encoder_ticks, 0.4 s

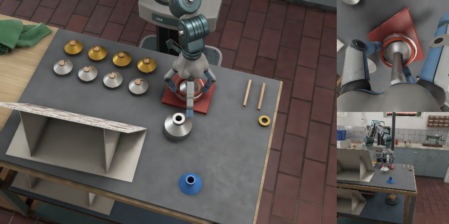R joints 71 -118 35 90 7 50 -61, 450 161 77, 12 2 -99, -23 97 0, 82, tips 0 -49 158, 124 0 138, 0 52 158, -124 0 138. Torso joints 561. Base. Camera 1201 278 1238, -48 -12 -87, -25 97 0
2859,705,2444,3067,2122,2612,1349,82,0,-49,158,124,0,138,0,52,158,-124,0,138,561,0,0,2048

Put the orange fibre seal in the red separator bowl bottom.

2861,701,2441,3071,2123,2610,1350,67,0,-48,157,124,0,138,0,49,157,-125,0,138,561,0,0,2048
